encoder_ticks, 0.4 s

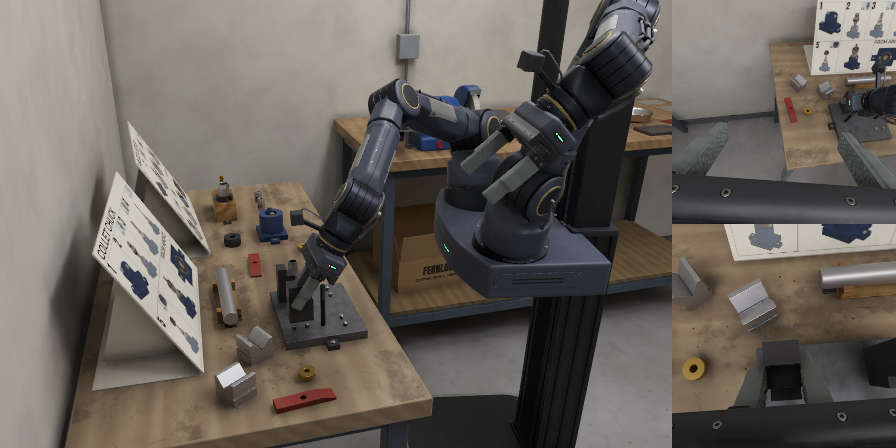R joints -44 83 19 52 110 -54 75, 527 295 940, 53 10 -84, 20 -98 1, 28. L joints 29 -22 -32 97 24 66 105, 260 527 1262, 73 0 -68, 0 -100 0, 110. Torso joints 581. Base. Camera 510 1313 1542, -5 -91 -40, -100 6 0
1552,2991,2268,2637,3299,1437,2902,28,2382,1799,1686,3149,2324,2798,3245,110,581,0,0,2048

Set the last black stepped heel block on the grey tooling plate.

1552,3003,2256,2646,3283,1457,2927,0,2382,1799,1686,3149,2324,2798,3245,110,581,0,0,2048
